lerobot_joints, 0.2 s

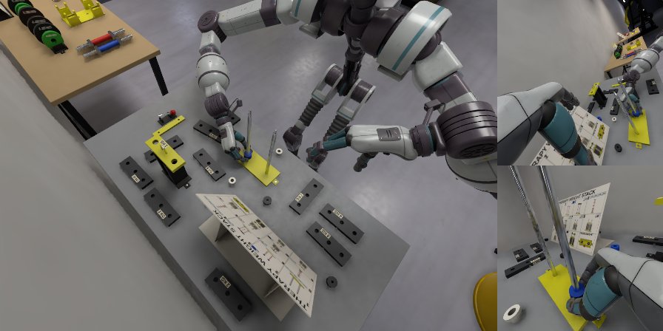R joints 73 58 -70 115 88 -30 21, 585 -64 27, -29 60 -75, 87 50 6, 17, tips 31 29 153, 24 77 153, 9 56 79. L joints 68 67 -13 124 98 -70 -6, 595 263 386, 18 -24 -95, -59 75 -30, 119, tips 21 14 152, 30 -130 154, 6 -130 154. Torso joints 435. Base. Camera 983 302 881, -38 -33 -87, -70 72 3
{"right_j1.pos": 72.6, "right_j2.pos": 58.3, "right_j3.pos": -69.8, "right_j4.pos": 114.6, "right_j5.pos": 87.9, "right_j6.pos": -30.1, "right_j7.pos": 21.1, "right_grip.pos": 14, "right_thumb_x.pos": 31.3, "right_thumb_y.pos": 28.8, "right_thumb_z.pos": 153.3, "right_index_x.pos": 24.4, "right_index_y.pos": 76.6, "right_index_z.pos": 153.0, "right_middle_x.pos": 8.6, "right_middle_y.pos": 55.6, "right_middle_z.pos": 78.6, "left_j1.pos": 67.8, "left_j2.pos": 67.4, "left_j3.pos": -12.7, "left_j4.pos": 124.1, "left_j5.pos": 98.0, "left_j6.pos": -69.8, "left_j7.pos": -6.0, "left_grip.pos": 100, "left_thumb_x.pos": 21.5, "left_thumb_y.pos": 13.7, "left_thumb_z.pos": 151.9, "left_index_x.pos": 29.9, "left_index_y.pos": -129.7, "left_index_z.pos": 153.6, "left_middle_x.pos": 5.8, "left_middle_y.pos": -130.2, "left_middle_z.pos": 154.5, "t1.pos": 434.9, "forward.pos": 0.0, "left.pos": 0.0, "turn_left.pos": 0.0}

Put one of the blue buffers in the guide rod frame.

{"right_j1.pos": 71.0, "right_j2.pos": 57.2, "right_j3.pos": -70.6, "right_j4.pos": 113.0, "right_j5.pos": 87.3, "right_j6.pos": -28.6, "right_j7.pos": 19.5, "right_grip.pos": 1, "right_thumb_x.pos": 22.4, "right_thumb_y.pos": 41.8, "right_thumb_z.pos": 151.0, "right_index_x.pos": 24.6, "right_index_y.pos": 69.4, "right_index_z.pos": 151.5, "right_middle_x.pos": 8.6, "right_middle_y.pos": 55.7, "right_middle_z.pos": 78.6, "left_j1.pos": 68.5, "left_j2.pos": 66.9, "left_j3.pos": -13.2, "left_j4.pos": 123.4, "left_j5.pos": 97.8, "left_j6.pos": -70.2, "left_j7.pos": -6.2, "left_grip.pos": 100, "left_thumb_x.pos": 21.5, "left_thumb_y.pos": 13.7, "left_thumb_z.pos": 151.9, "left_index_x.pos": 29.9, "left_index_y.pos": -129.7, "left_index_z.pos": 153.6, "left_middle_x.pos": 5.8, "left_middle_y.pos": -130.2, "left_middle_z.pos": 154.5, "t1.pos": 433.6, "forward.pos": -0.1, "left.pos": 0.1, "turn_left.pos": 0.0}
